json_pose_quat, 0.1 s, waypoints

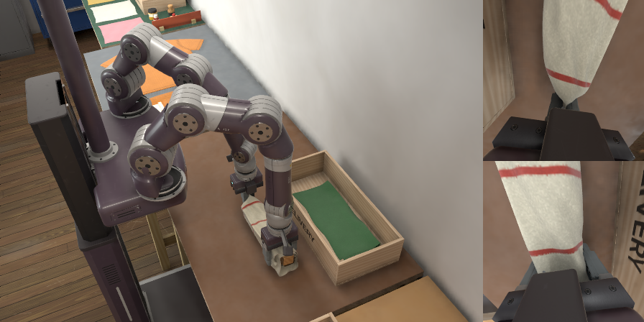R 333 -325 825, 1 0 -100, 100 0 1, 68. L 331 -87 827, 0 0 -100, -100 1 0, 8. Base. Camera -16 -1063 1923, 24 71 -66, 93 -37 -6
{"right": {"position": [0.333, -0.325, 0.825], "rotation": [0.003, 0.708, 0.706, 0.004], "gripper": 0.068}, "left": {"position": [0.331, -0.087, 0.827], "rotation": [0.001, -0.704, 0.710, 0.001], "gripper": 0.008}, "base": [0.000, 0.000, 0.000]}

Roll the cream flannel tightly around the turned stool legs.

{"right": {"position": [0.332, -0.324, 0.816], "rotation": [0.001, 0.706, 0.708, 0.003], "gripper": 0.064}, "left": {"position": [0.331, -0.087, 0.817], "rotation": [0.000, -0.709, 0.706, -0.001], "gripper": 0.007}}
